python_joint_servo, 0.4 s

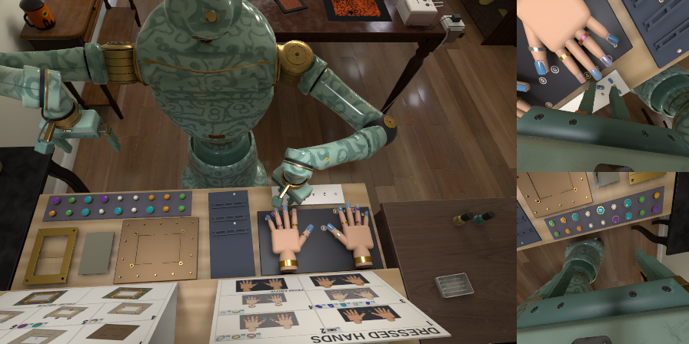R joints 137 72 -90 131 -110 134 -167, 358 -294 1032, -2 1 -100, 1 -100 -1, 110. L joints 85 54 -70 126 126 -124 -117, 437 222 859, 1 0 -100, -76 -65 0, 25. Torso joints 204. Base. Camera 784 75 1682, -47 7 -88, 5 100 5
right.servo_j([2.399, 1.253, -1.578, 2.290, -1.917, 2.337, -2.909])
right.gripper.move(0.110)
left.servo_j([1.482, 0.941, -1.217, 2.195, 2.197, -2.163, -2.044])
left.gripper.move(0.025)
torso.move(0.204)
base.move(0.000, 0.000, 0.000)

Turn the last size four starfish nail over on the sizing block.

right.servo_j([2.399, 1.253, -1.578, 2.291, -1.917, 2.338, -2.908])
left.servo_j([1.369, 1.028, -1.215, 2.252, 2.062, -2.067, -1.987])
